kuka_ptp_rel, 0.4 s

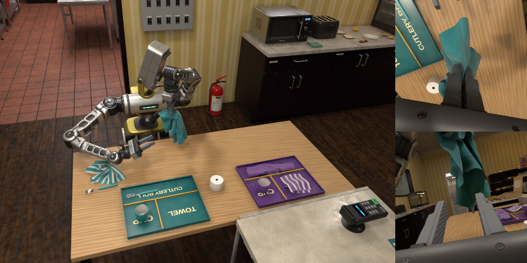R joints 67 53 -78 105 23 45 -120, 429 -44 193, 1 92 40, 100 -1 0, 40. L joints 142 3 -112 45 139 -115 97, 437 61 359, 0 0 -100, -82 57 0, 3. Torso joints 288. Base. Camera 1707 -229 1178, -77 26 -58, 29 95 4

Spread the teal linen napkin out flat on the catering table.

R: PTP_REL {A1 -1.44, A2 -1.48, A3 0.76, A4 -0.49, A5 0.93, A6 1.07, A7 -1.79}
R: GRIP(34.2)
L: PTP_REL {A1 3.30, A2 -3.20, A3 -9.46, A4 -3.63, A5 8.07, A6 -0.17, A7 -4.30}
L: GRIP(3.7)
SET_torso({t1 -0.9})
